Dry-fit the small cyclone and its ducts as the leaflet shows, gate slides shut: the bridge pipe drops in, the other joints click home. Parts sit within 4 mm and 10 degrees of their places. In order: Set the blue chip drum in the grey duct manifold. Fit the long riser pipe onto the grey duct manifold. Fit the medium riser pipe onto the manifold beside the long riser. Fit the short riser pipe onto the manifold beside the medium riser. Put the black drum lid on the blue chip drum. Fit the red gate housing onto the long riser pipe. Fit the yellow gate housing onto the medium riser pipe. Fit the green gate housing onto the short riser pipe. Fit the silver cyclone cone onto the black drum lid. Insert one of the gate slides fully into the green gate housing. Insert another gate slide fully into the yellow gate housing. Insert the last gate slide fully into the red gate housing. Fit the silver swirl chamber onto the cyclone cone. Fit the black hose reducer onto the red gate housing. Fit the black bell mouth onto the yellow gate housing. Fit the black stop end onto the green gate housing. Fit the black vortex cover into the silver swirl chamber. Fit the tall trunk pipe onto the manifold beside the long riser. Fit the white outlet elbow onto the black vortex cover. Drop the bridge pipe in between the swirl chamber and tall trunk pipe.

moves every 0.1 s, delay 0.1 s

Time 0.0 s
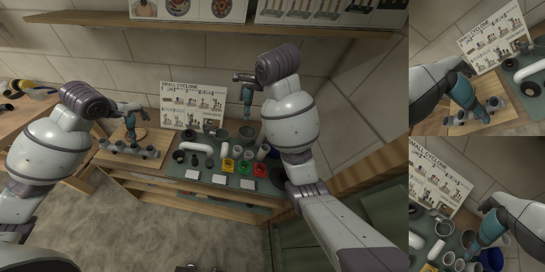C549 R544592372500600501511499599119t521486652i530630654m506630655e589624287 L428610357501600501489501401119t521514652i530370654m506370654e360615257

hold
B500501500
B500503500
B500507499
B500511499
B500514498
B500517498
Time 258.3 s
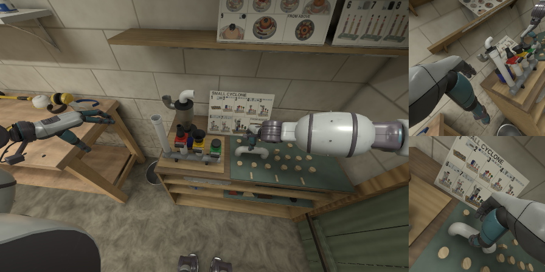C549 R565656370500600500510500599055t521520653i530595655m506596655e650552284 L391604343524591534447542427119t521514652i530370654m506370654e360623210

hold
hold
R501508498
R502515497
R502521497
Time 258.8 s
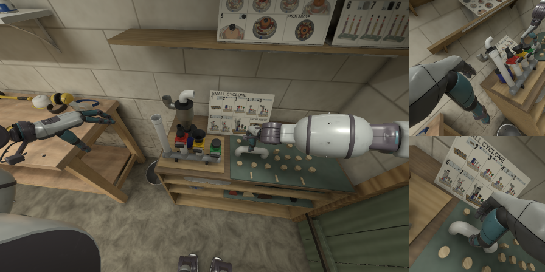C549 R565659370500600500510500599055t521520653i530595655m506596655e650553285 L391604343525591534447542427119t521514652i530370654m506370654e361623210

R501521498t500502500i500498500m500498500
R500520500t500506500i500494500m500495500
R500518500t500509500i500491500m500491500e495507504
R500510500t500511500i500489500m500490500e497503503
Rt500509500i500494500m500495500
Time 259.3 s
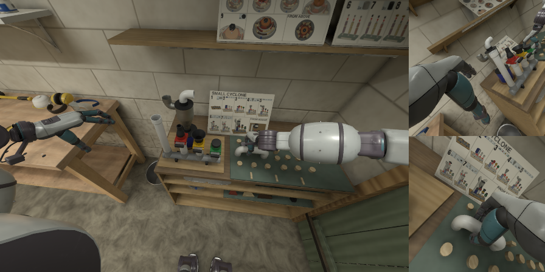C549 R566669370500600500510500599041t521527653i530588655m506589655e648559286 L391604343524591534447542427119t521514652i530370654m506370654e360623211

R500501499t500498500i500498500m500495500
Rt501505498i500493498m500497499
Rt502520495i500484496m500493498
Rt503534489i500477493m500490496
Rt503537488i499476492m500489496
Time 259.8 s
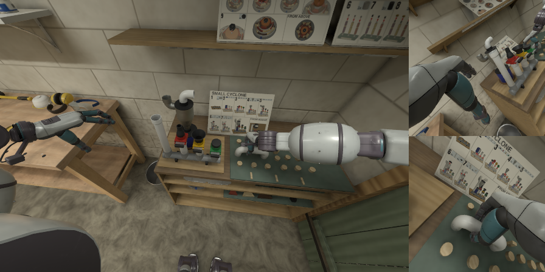C549 R566669369500600500510500599034t522530653i530584655m506584654e648559286 L391604343525591534447542427119t521514652i530370654m506370654e360623210

Ri499475492m500488496
R500498500
R500490500t504536488
R499480500
R493468503t504534489i500476492
R486461506499499500500e498479507
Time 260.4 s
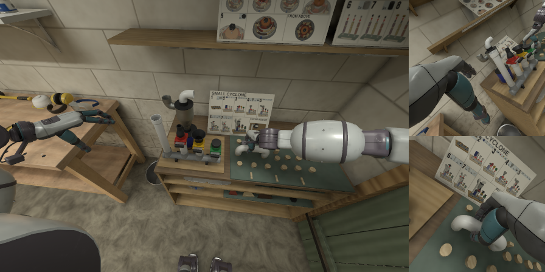C549 R565664369500600501510499599032t521531653i530583655m506584654e649557285 L391604343525591534447542427119t521514652i530370654m506370654e360623210

R478454508499497500500t503532490i499478493m501490496e494474511
R474450509500495499500t503531490e493473512
R470449508500492499500t503530491i499479494e492473512
R468452506499489500500m500490497e491474513
R466453505499487500500e490473513
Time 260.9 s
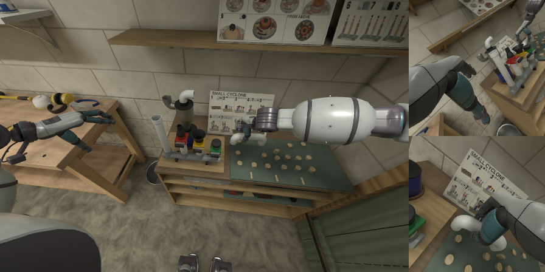C549 R553640373500600500501500600033t521531653i529583655m506584654e646546290 L391605343525591534447542427119t521514652i530370654m506370654e361624211

R463454504500485500500e489473513
R460456504500483500500t503529491e487473514
R460457504500481500500t503528492i500480494m501491497e486473514
R459459503500480501500e484473514
R459458503500480501500t503527492i500481494
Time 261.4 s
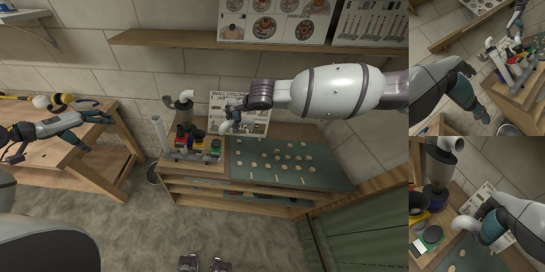C549 R533616375501600500471500596033t521530653i530583655m506584655e640532297 L391604343524591534447542427119t521514652i530370654m506370654e361623210

R458457503500480500500
R458458503499480500500
R459459503499480501500t503528492e478476514
R459459503500480501500e477478514
R459458503500481501500t503529492i499480494e476482515
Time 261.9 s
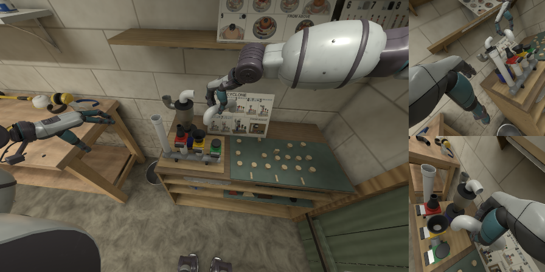C549 R511595376500600500439500579033t521530653i530583655m506584655e630518304 L391604343524591534447542427119t521514652i530370654m506370654e360623210

R459459503500481500500e474487516
R459458503500480500500e473490517
R458458503500480501500e471493518
R458463503499480501500e469499520
R457463503500481501500e466500520
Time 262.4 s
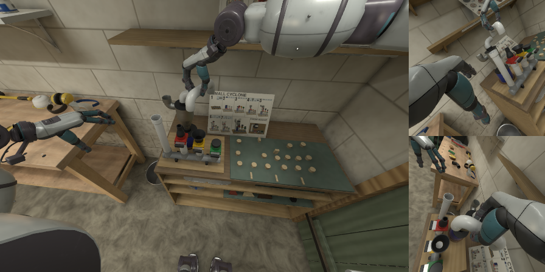C549 R490574378500600500415500553033t521530653i530583655m506584655e616511313 L391605343524591534447542427119t521514652i530370654m506370654e360623210

R454474502500481500500e461505522
R451490501500481500500e456511525
R448508499500482500500e455518525
R449520498500484500500e456521522
R453530496500488501500t503528492i500481495e460522518
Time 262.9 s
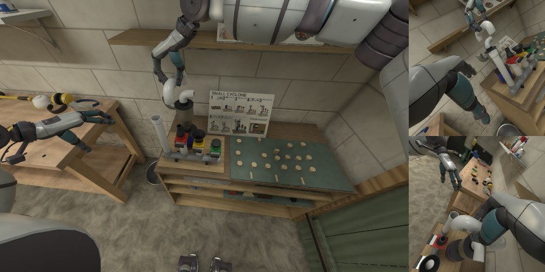C549 R464568378501600500402501521033t521530653i530583655m506584655e595515325 L391604343524591534447542427119t521514652i530370654m506370654e360623210

R459532494501492501500
R470529494501496500500
R481522494501498500500
R491511497t503526493i499482495
hold
